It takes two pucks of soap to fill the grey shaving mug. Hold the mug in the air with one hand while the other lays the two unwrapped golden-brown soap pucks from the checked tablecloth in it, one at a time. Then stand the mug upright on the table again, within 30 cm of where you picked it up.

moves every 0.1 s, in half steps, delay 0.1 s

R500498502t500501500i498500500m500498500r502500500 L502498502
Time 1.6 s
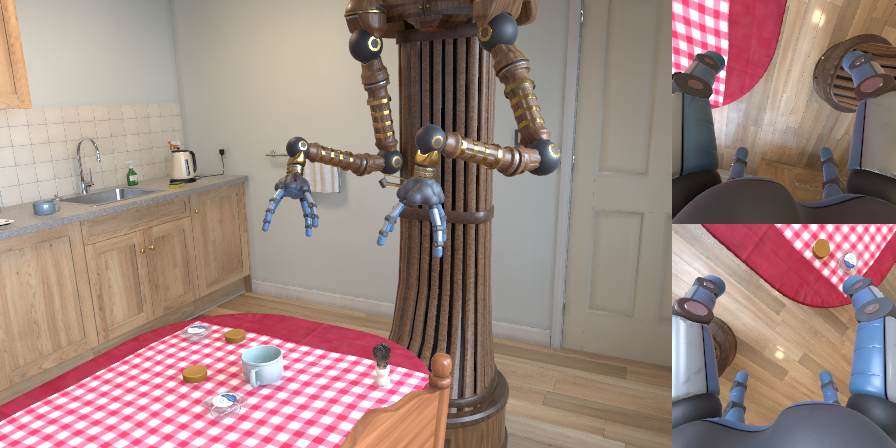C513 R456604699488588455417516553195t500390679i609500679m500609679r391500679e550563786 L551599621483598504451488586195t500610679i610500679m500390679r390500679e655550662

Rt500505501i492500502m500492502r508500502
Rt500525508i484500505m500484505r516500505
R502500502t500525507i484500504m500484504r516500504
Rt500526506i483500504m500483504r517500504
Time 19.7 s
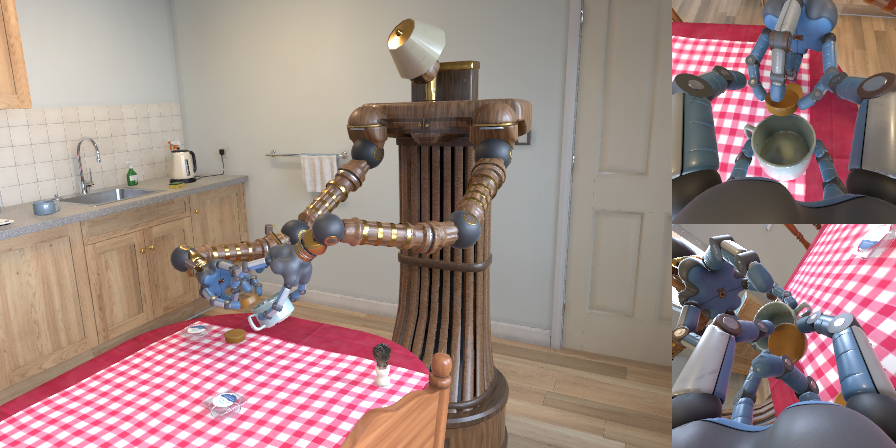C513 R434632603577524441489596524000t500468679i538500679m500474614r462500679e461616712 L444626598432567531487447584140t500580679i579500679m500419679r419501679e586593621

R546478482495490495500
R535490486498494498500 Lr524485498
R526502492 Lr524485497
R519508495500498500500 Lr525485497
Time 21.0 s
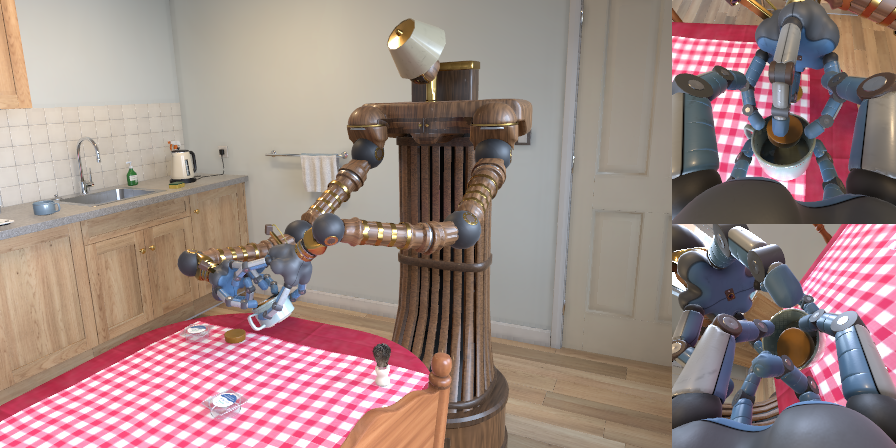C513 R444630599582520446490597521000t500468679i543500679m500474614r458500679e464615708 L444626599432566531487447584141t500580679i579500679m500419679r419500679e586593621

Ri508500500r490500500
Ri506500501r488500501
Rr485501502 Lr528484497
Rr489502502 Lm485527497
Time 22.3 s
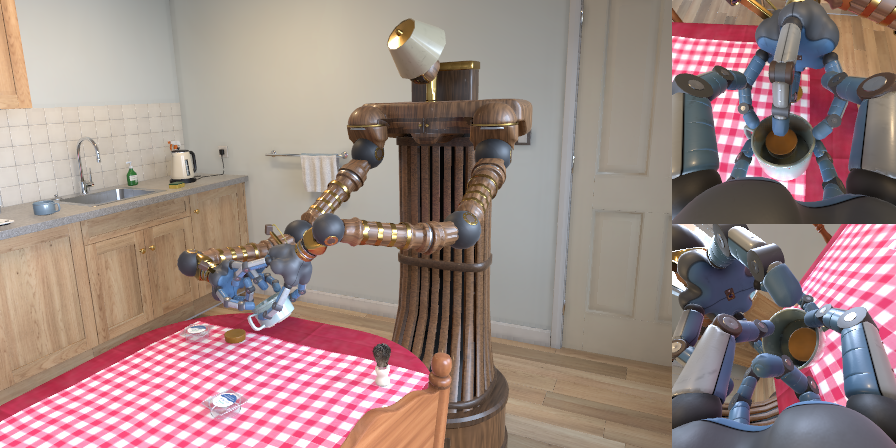C513 R443630599582520446490597521000t500467679i552500679m500474614r447500679e464614708 L444626598432566531487447584141t500580679i579500679m501419679r419500679e586593621

R439524534508506514500 Lr530483497
R438534542511508520500
R446540543516510525500 Lr530483496
R458542541519512530500
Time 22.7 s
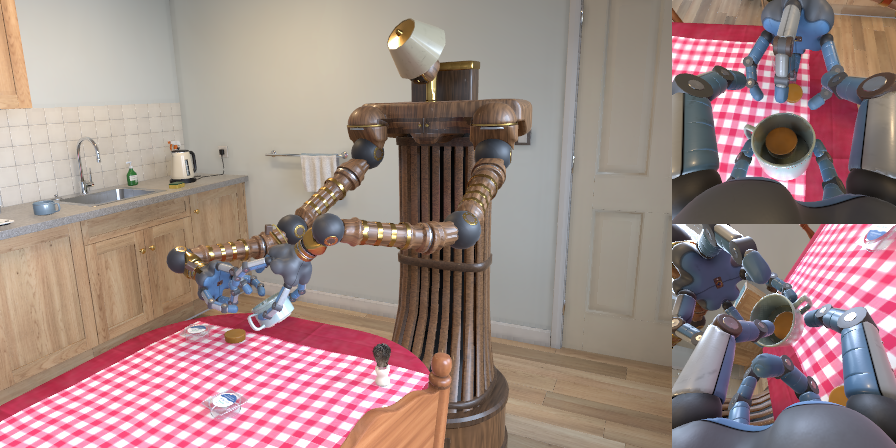C513 R430636606578530444483595526000t500467679i552500679m500474614r447500679e457611712 L444626599432566531487447584141t500580679i579500679m501419679r419500679e586593621

R466536541519512532500 Lm484530497
R475536538519512532500 Lr530483496
R477534537519512532500
R482530531518512527500e505528527
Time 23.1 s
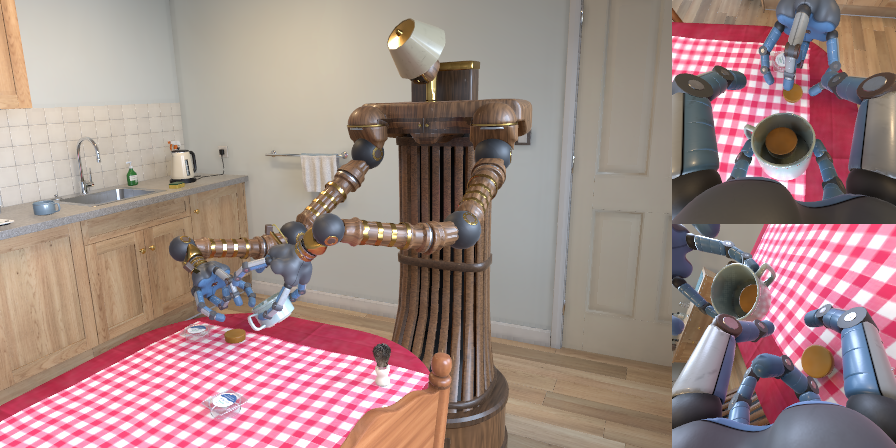C513 R421646615563553444465584541000t500467679i552500679m500474614r447500679e458620719 L444626598432566531487447584141t500580679i579500679m501419679r419500679e586593621

R483526527516510523500 Lm483531496r531482496
R488520520511506518500
R493512515508504514500
R499506508505504509500 Lr531482495
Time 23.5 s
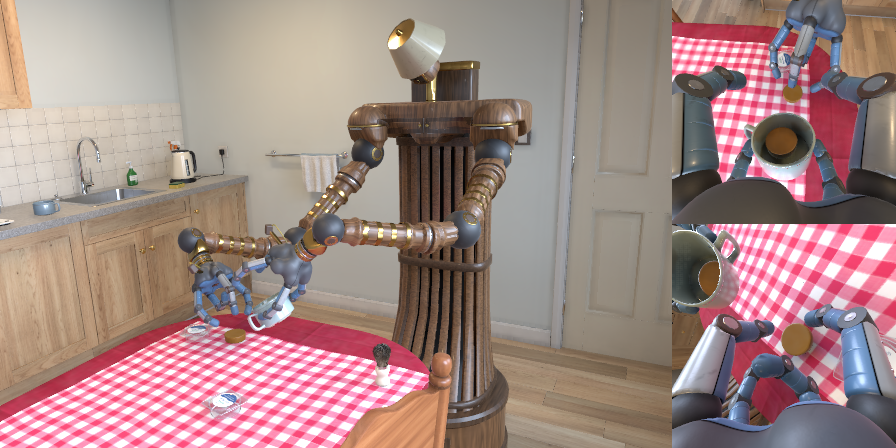C513 R416653621548570446455572553000t500467679i552500679m500474614r447500679e460626725 L444626599432566531487447584141t500580679i579500679m500419679r419500679e586593621

R501500504
hold
Lm483532496
hold
Lr532482495
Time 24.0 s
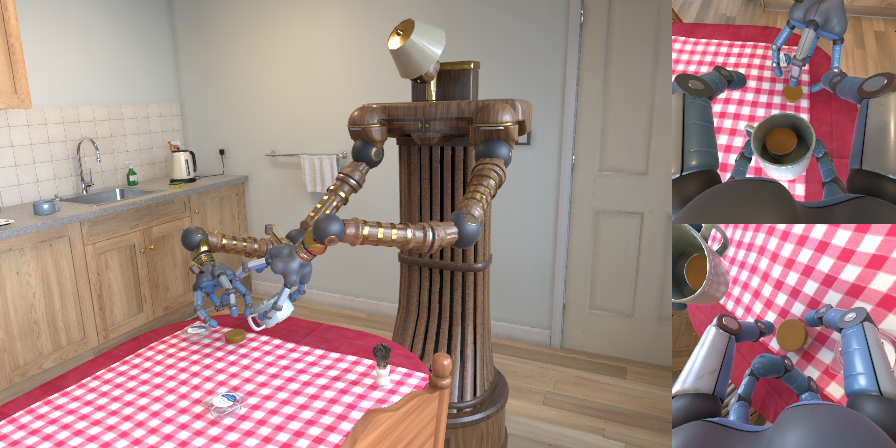C513 R415654622544573447453569555000t500467679i552500679m500474614r447500679e461627726 L444626598432566531487447584141t500580679i579500679m501419679r420501679e586593621

R504498501
R507508497
R510522492502500500500 Lm482533495
R512532488 Lr532481495
R512536488
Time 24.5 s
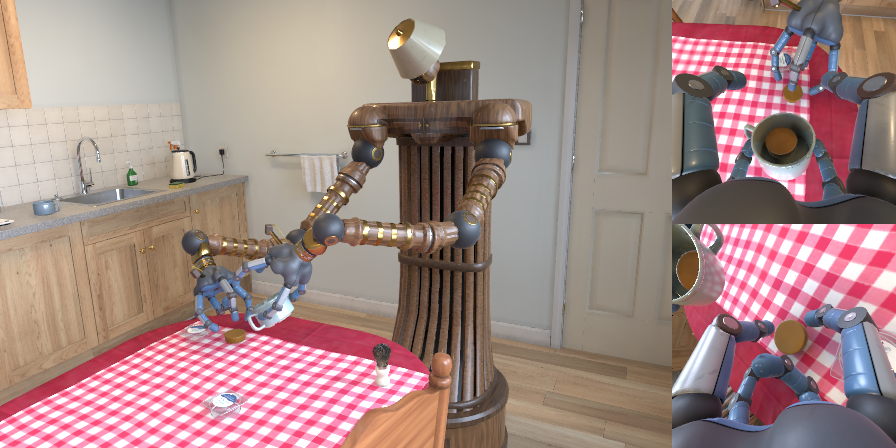C513 R416658620544573448453568556000t500467679i552500679m500474614r447500679e462628726 L444626599432566531487447584141t500580679i579500679m500419679r420501679e586593621

R512532492
R507522497
R504512501 Lm482534495
hold
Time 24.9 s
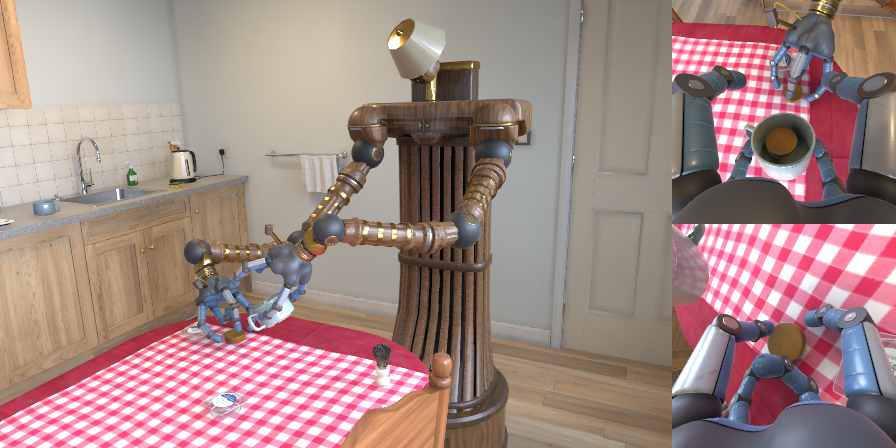C513 R418665619544573448453568556000t500467679i552500679m500474614r447500679e463629725 L444626598432566531487447584141t500580679i579500679m500419679r420500679e586593621

Lr533481494
hold
Ri496500500r505500500
Ri491500500r508500501
Rr508500501 Lm481535494
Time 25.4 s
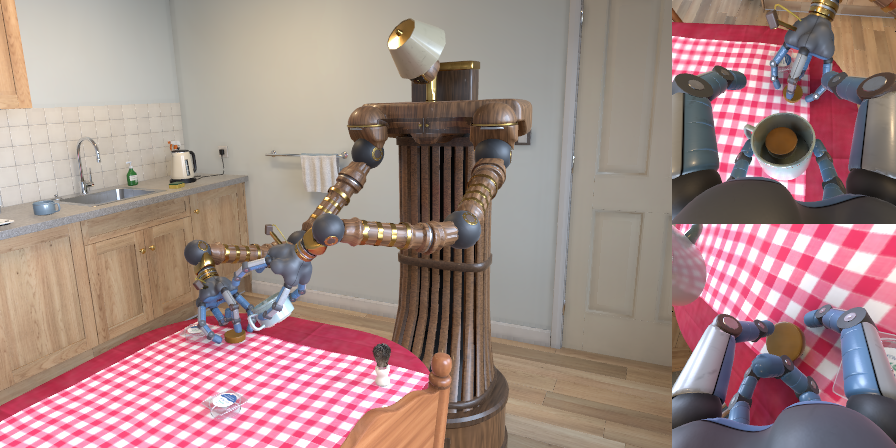C513 R418665619544573448453568556000t500467679i550500679m500474614r449500679e464629725 L444626598432566531487447584141t500580679i579500679m501419679r420501679e586593621

Ri491500500r509500500 Lr533480494
Ri492500499r509500499
hold
hold
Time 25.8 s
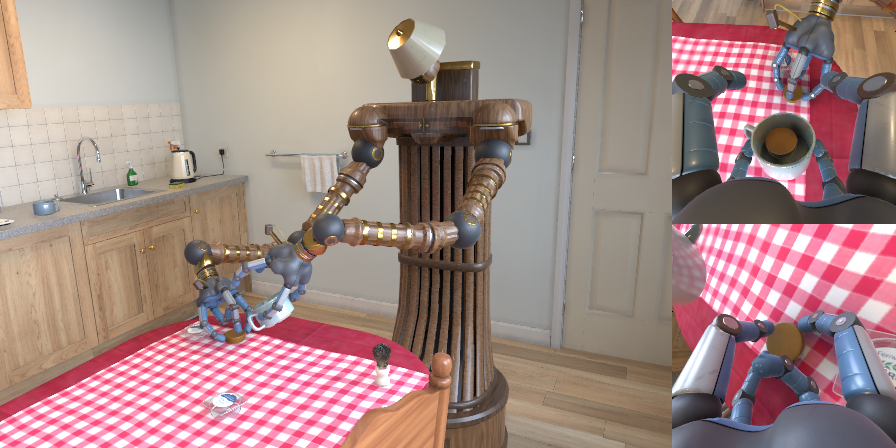C513 R418665619544573448453568556000t500468679i540500679m500474614r460500679e464629725 L444626598432566531487447584141t500580679i579500679m501419679r420501679e586593621

Ri496499500r505500499 Lm481536494
Ri494499499r508500498
Ri493499499r510500498
Ri491500498r511500497
Ri489500497r511500497
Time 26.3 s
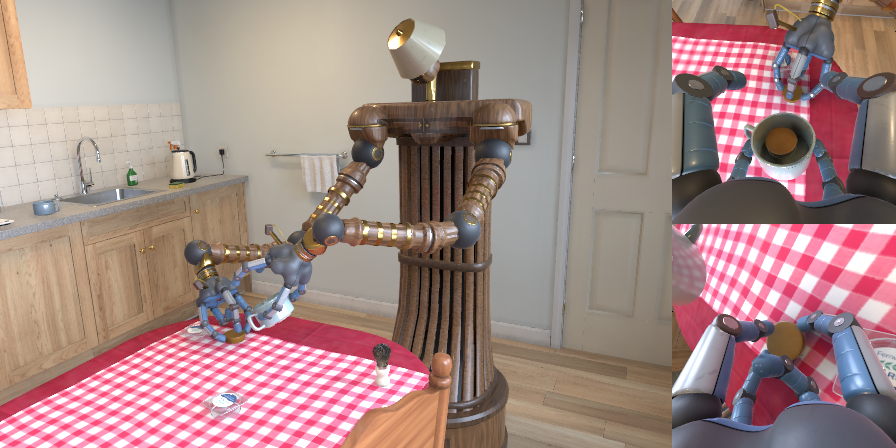C513 R418665619544573448453568556000t500468679i539499680m500474614r462500679e464629725 L444626599432566531487447584141t500580679i579500679m501419679r420501679e586593621

Ri487501495r511500495 Lr533479494
R504496501 Lm480537494
R504482501500498500500
R504462499498498498500
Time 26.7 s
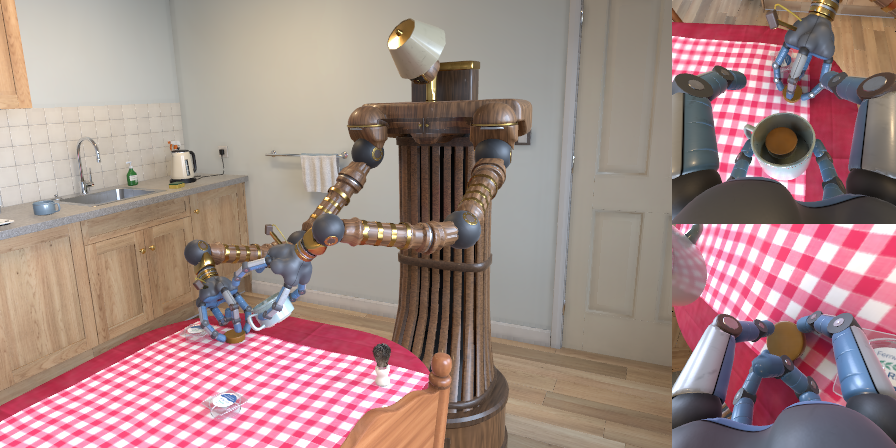C513 R418665619544573448453568556000t500468679i539500680m500474614r462500679e464629725 L444626598432566531487447584141t500580679i579500679m501419679r420500679e586593621

R505440495494496491500
R510426490491492482500 Lm480537493
R516424480486490477500 Lr534479494
R523432474482488473500 Lm480538493
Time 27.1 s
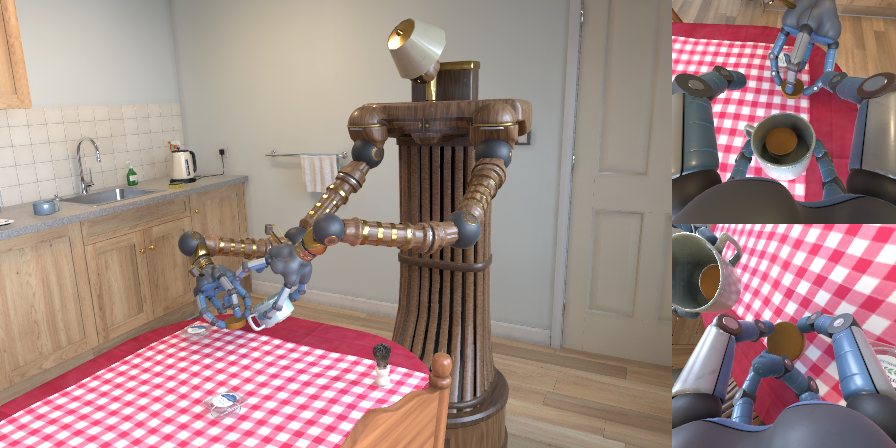C513 R419651617553566446457575550000t500468679i539500680m500474614r462500679e461625723 L444626599432566531487447584141t500580679i579500679m501419679r420501679e586593621

R527446472483486471500
R528452468483486471500
R538452466481488470500
R549450464481488470500
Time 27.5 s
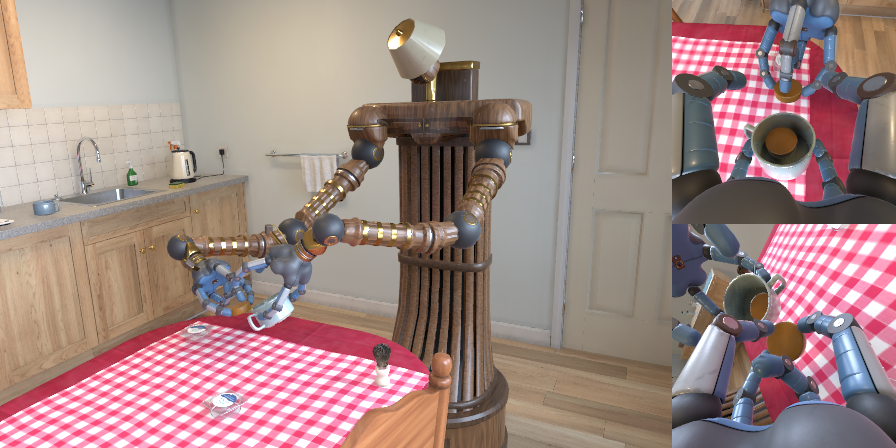C513 R425639610571545445471589536000t500468679i539501680m500474614r462500679e457615716 L444626598432566531487447584140t500580679i579500679m501419679r420501679e586593621

R557454465486490477500 Lm479538493r534478493
R558458470491494484500
R555470477494496489500
R546478482495496493500
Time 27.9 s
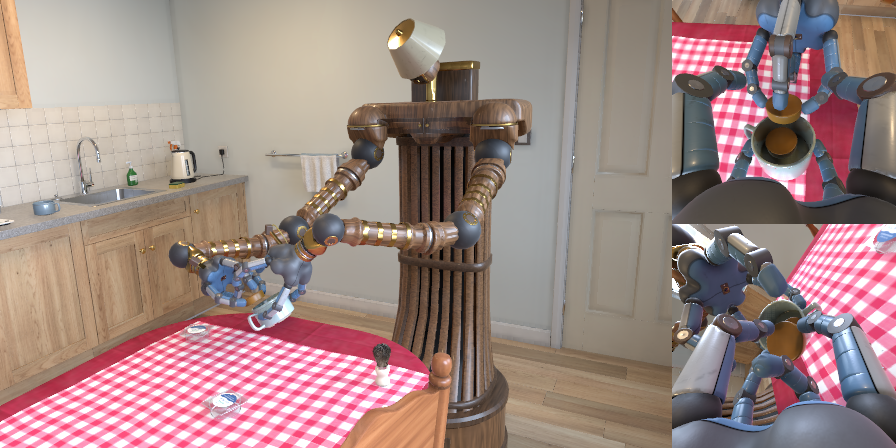C513 R437630602580528446484595526000t500468679i539501680m500474614r462500679e459611709 L444626598432566531487447584140t500580679i579500679m500419679r419500679e586593621

R537490488497498495500 Lm479539493
R526502492
R519508495 Lr535478494
R513506496498500500500 Lr536478493
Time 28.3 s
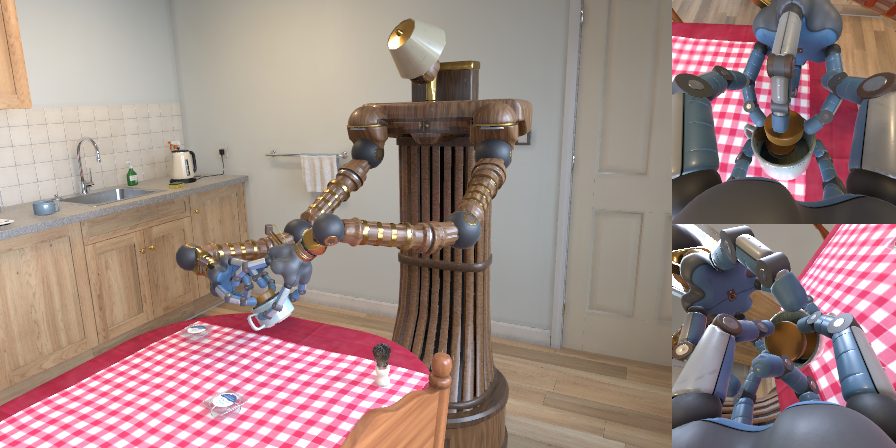C513 R443629599581525447486596524000t500468679i539501680m500474614r462500679e464614707 L444626599432566531487447584140t500580679i579500679m500420679r419500679e586593621

R508502499
hold
hold
Ri508500499r492500499
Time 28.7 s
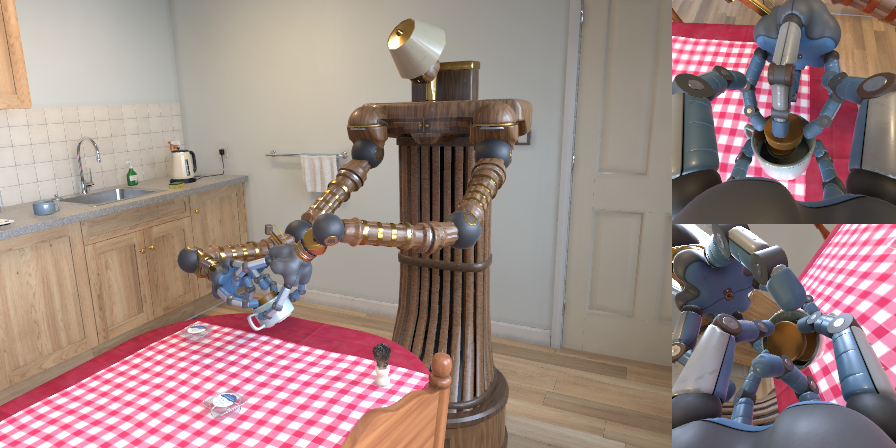C513 R444630599581524447487596523000t500468679i539501680m500474614r462500679e465615707 L444626598432566531487447584140t500580679i579500679m500420679r419500679e586593621

Ri507500498r493500498 Lm478539492
Lr537477493
Ri510500500r490500500
Rr491500501
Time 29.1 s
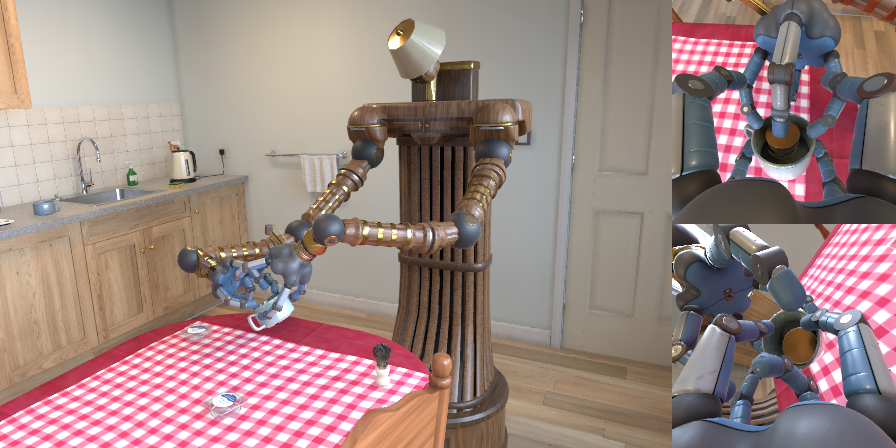C513 R444630599581524447487596523000t500468679i545501678m500474614r455500677e465615707 L444626598432566531487447584140t500580679i579500679m500420679r419500679e586593621

Rr492500502
Rr491500503
Rr493501503 Lr538477493
Rr499500501
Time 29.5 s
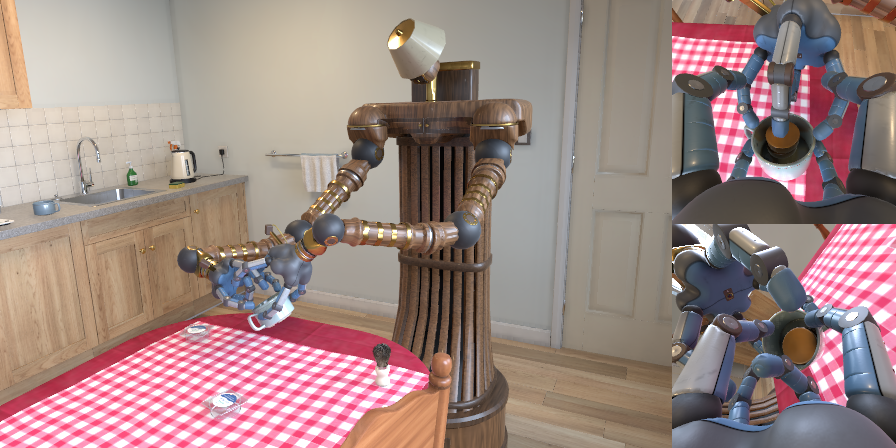C513 R444630599581524447487596523000t500467679i552501678m500474614r445500680e464615707 L444626598432566531487447584140t500580679i579500679m500420679r419500679e586593621

Rr503500499
Rr504500498
Rr503500499
R502498502i500499500 Lt500502500i502500500m478538492r537477493
R488498508
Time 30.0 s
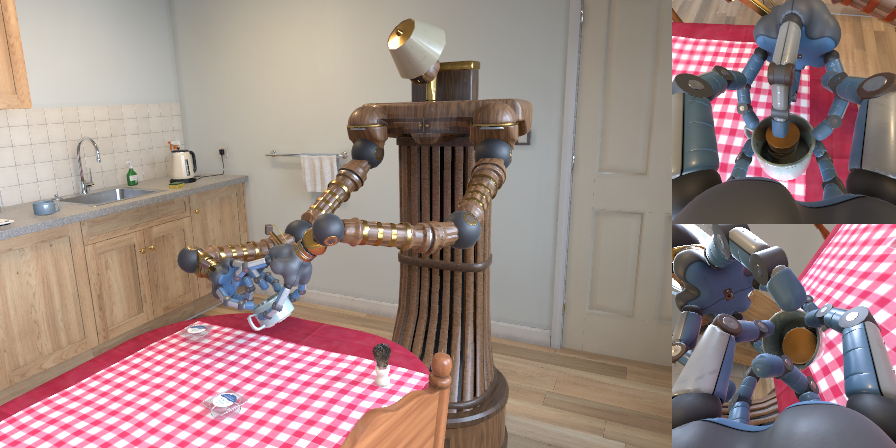C513 R444630599581524447487596523000t500467679i552501678m500474614r447500679e465615707 L444626598432566531487447584140t500580679i579500679m500420679r419500679e586593621

R473500516 L504496501
R457508525502500502500 L504500489501494504500m477538493
R446518531503502505500 L506506477501488508500m477537493r537476493
R435512533506504511500 L511512461502482514500
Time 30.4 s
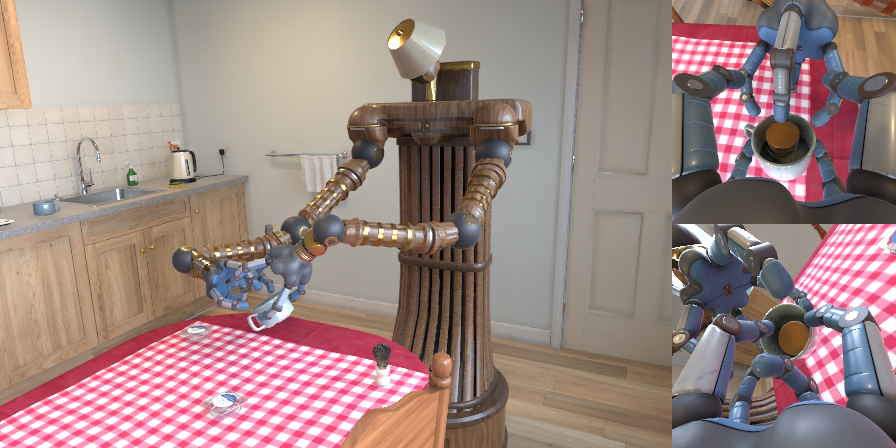C513 R438631602581524447486596523000t500467679i552500678m500474614r447500679e460610708 L444626598431565530486446583142t500581679i581500679m500420679r419500679e587594621

R433502537509506516500 L513516449502478521500
R433482537511508518500 L514518442502474523500
R435468535513510521500e464472522 L513518439502472525500
R444460531513508521500 L511518437502472525500r536476493
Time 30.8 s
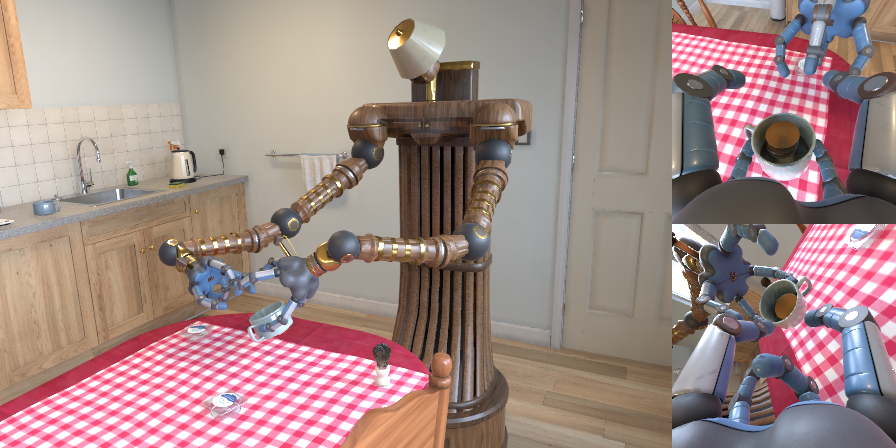C513 R422633609576535445479593530000t500467679i552500678m500474614r447500679e452604712 L445630586419555520481443580142t500581679i581500679m500420679r419500679e594604623

R455464527511508518500 L511522437502472525500m477536493e519544520
R468470519508506514500 L511522437502470525500
R479478513505504509500 L511522439502470525500r536476494
R490486508 L509522449502474523500
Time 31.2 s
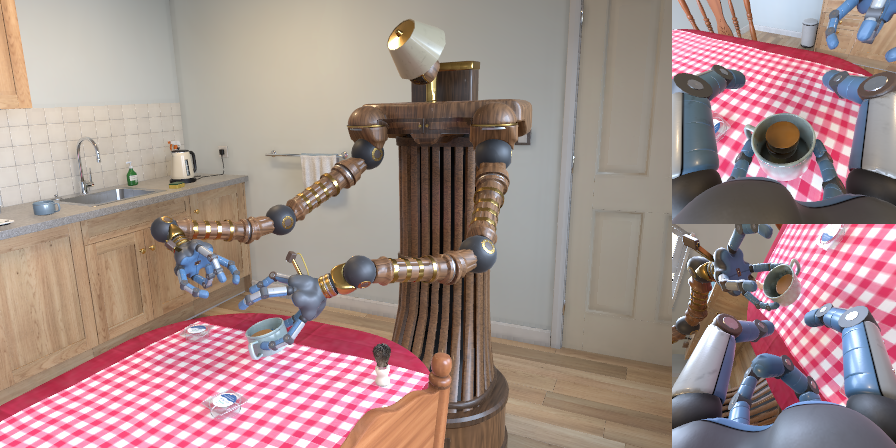C513 R411626614567549445469587539000t500467679i552500678m500474614r447500679e447602716 L447635572408538502475437574142t500581679i581500679m500419679r419500679e600615627

R499494504502500502500 L507524461500478520500
L505526472501482516500
R506496501 L505528481500486512500
L506526491501490508500m477535493
